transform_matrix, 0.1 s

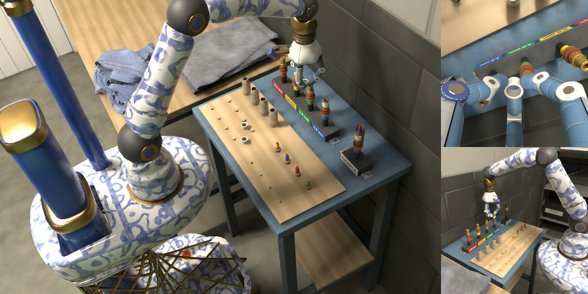R 570 39 160, -1 0 -100, 81 59 -1, 16, tips 0 -17 146, 14 7 146, -14 8 146. Base. Camera 1 -877 1101, 19 65 -74, 89 -43 -14
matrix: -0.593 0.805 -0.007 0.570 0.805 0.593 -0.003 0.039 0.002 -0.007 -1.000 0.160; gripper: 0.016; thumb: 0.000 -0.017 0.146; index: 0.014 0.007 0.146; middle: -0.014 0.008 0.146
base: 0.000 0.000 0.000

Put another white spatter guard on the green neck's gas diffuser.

matrix: -0.637 0.770 0.000 0.594 0.770 0.637 0.001 0.050 0.001 0.001 -1.000 0.153; gripper: 0.001; thumb: 0.000 -0.012 0.144; index: 0.007 0.004 0.142; middle: -0.008 0.004 0.143
